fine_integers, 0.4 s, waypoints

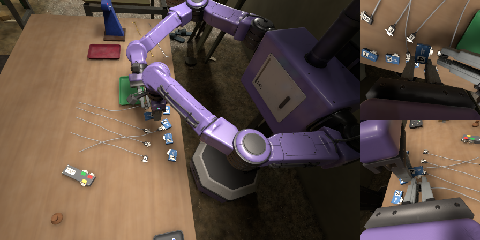R 555 -155 77, 4 82 -57, 100 -4 0, 14. L 523 -105 69, 0 0 -100, -5 -100 0, 29. Camera 625 302 705, -25 -48 -84, -95 30 11
55482,-15511,7741,-16820,-16099,-8799,1377,52258,-10494,6948,31407,-728,16,2871

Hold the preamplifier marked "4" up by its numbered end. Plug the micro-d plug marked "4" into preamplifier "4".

55478,-14186,7777,-17302,-15723,-9055,0,52244,-10653,6911,31410,-786,10,22
